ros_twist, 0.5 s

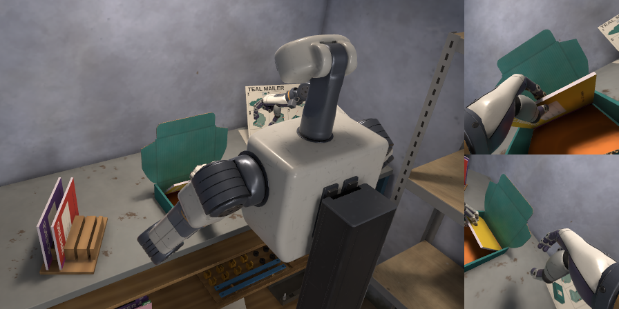R 613 -315 1155, 23 13 -96, 84 48 27, 47, tips 15 16 125, 24 77 125, 7 78 126, -10 40 66, -21 39 59. L 604 -43 972, 69 -17 -70, -71 -2 -70, 1, tips 16 -36 123, 23 -52 125, 9 -53 121, -10 -43 56, -22 -42 51. Base. Camera -527 625 1923, 69 -49 -54, -53 -84 8

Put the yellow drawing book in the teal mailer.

right_twist: {linear: {x: 0.000, y: 0.000, z: 0.000}, angular: {x: 0.00, y: 0.00, z: 0.00}}
right_gripper: {position: 0.048}
right_thumb: {thumb_x: 0.000, thumb_y: 0.000, thumb_z: 0.000}
right_index: {index_x: 0.000, index_y: 0.000, index_z: 0.000}
right_middle: {middle_x: 0.000, middle_y: 0.000, middle_z: 0.000}
right_ring: {ring_x: 0.000, ring_y: 0.000, ring_z: 0.000}
right_little: {little_x: 0.000, little_y: 0.000, little_z: 0.000}
left_twist: {linear: {x: -0.043, y: -0.002, z: -0.046}, angular: {x: 0.00, y: -0.33, z: 0.00}}
left_gripper: {position: 0.000}
left_thumb: {thumb_x: 0.000, thumb_y: 0.000, thumb_z: 0.000}
left_index: {index_x: 0.000, index_y: 0.000, index_z: 0.000}
left_middle: {middle_x: 0.000, middle_y: 0.000, middle_z: 0.000}
left_ring: {ring_x: 0.000, ring_y: 0.000, ring_z: 0.000}
left_little: {little_x: 0.000, little_y: 0.000, little_z: 0.000}
cmd_vel: {linear: {x: 0.000, y: 0.000}, angular: {z: 0.000}}
